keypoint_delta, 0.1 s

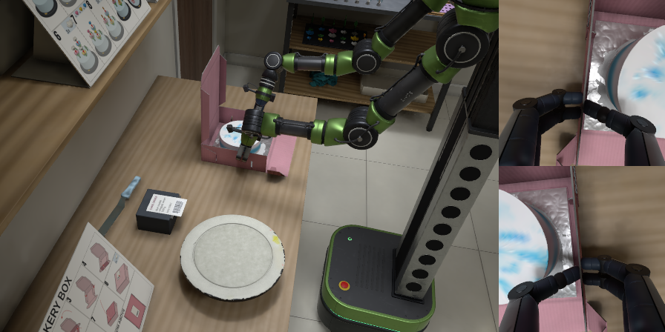R 88 1161 1561, -20 98 5, 21 0 98, 0, tips 0 -8 128, 12 6 130, -12 6 130. L 36 1161 1316, -20 98 4, 21 0 98, 0, tips 0 8 128, 12 -6 129, -12 -6 130. Base. Camera 1221, 4 68 74, 100 -5 0

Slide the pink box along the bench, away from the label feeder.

R529499494501500500501500500t500511491i500490494m500490495 L529499495500500504499500496t500489493i500509495m500510495 B500500500
